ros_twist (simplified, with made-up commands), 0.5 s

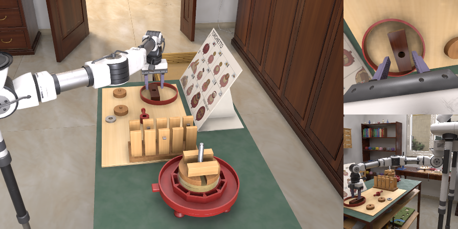R 689 511 57, 1 1 -100, -99 -11 -1, 56. Base. Camera 679 -900 858, 5 83 -56, 100 -5 2

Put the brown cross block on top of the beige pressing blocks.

twist: {linear: {x: -0.003, y: -0.001, z: -0.043}, angular: {x: 0.00, y: 0.00, z: 0.00}}
gripper: {position: 0.056}
cmd_vel: {linear: {x: 0.000, y: 0.000}, angular: {z: 0.000}}
